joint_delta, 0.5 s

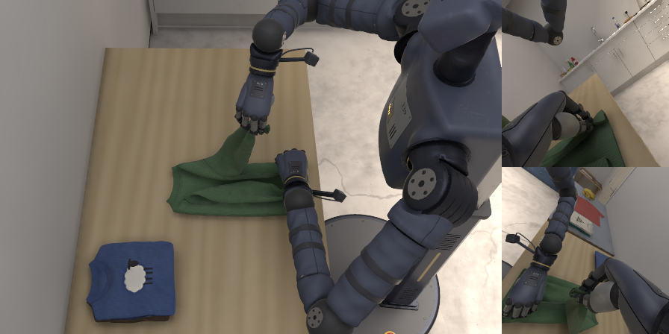R joints 61 35 -54 121 81 -80 -5, 410 -28 245, 0 0 -100, 15 99 0, 0, tips 14 37 125, 19 53 126, 6 51 127, -13 47 122, -28 49 109. L joints 37 38 -86 115 51 -17 -13, 307 -70 29, 5 -46 -89, -10 88 -46, 0, tips 16 -44 125, 22 -57 127, 2 -47 126, -13 -47 121, -28 -49 109. Torso joints 732. Base. Camera 407 781 1327, 1 -54 -84, -100 -9 4

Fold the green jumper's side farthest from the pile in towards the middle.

R488569543475623472320500t504530487i501484494m500489494r500500500l500501500 L496496508502491488506500t502470487i497520492m502508496r500500500l500500500 B500500500
